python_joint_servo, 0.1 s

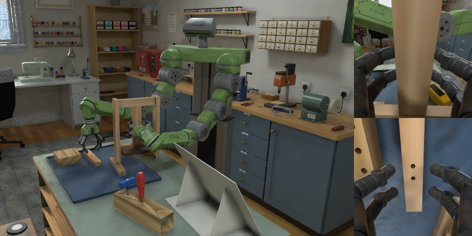R joints 18 23 44 41 127 138 -50, 594 -367 71, 0 0 -100, -93 36 0, 45, tips 19 -31 147, 18 31 146, -18 31 146, -18 -31 146. L joints -10 31 16 53 -139 141 136, 492 -111 236, -50 -87 3, -87 50 0, 42, tips 19 31 143, 18 -27 144, -18 -27 144, -18 31 145. Torso joints 683. Base. Camera 1688 1002 747, -78 -56 -28, -58 81 2
right.servo_j([0.317, 0.410, 0.771, 0.708, 2.217, 2.417, -0.870])
right.gripper.move(0.045)
right.move_thumb(0.019, -0.031, 0.147)
right.move_index(0.018, 0.031, 0.146)
right.move_middle(-0.018, 0.031, 0.146)
right.move_ring(-0.018, -0.031, 0.146)
left.servo_j([-0.167, 0.539, 0.276, 0.924, -2.434, 2.463, 2.370])
left.gripper.move(0.042)
left.move_thumb(0.019, 0.031, 0.143)
left.move_index(0.018, -0.027, 0.144)
left.move_middle(-0.018, -0.027, 0.144)
left.move_ring(-0.018, 0.031, 0.145)
torso.move(0.683)
base.move(0.000, 0.000, 0.000)

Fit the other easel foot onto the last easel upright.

right.servo_j([0.316, 0.408, 0.749, 0.721, 2.234, 2.394, -0.852])
right.gripper.move(0.048)
right.move_thumb(0.019, -0.032, 0.147)
left.servo_j([-0.167, 0.537, 0.279, 0.926, -2.431, 2.463, 2.379])
left.gripper.move(0.028)
left.move_thumb(0.018, -0.017, 0.117)
left.move_index(0.017, 0.031, 0.102)
left.move_middle(-0.019, 0.031, 0.101)
left.move_ring(-0.019, -0.032, 0.101)
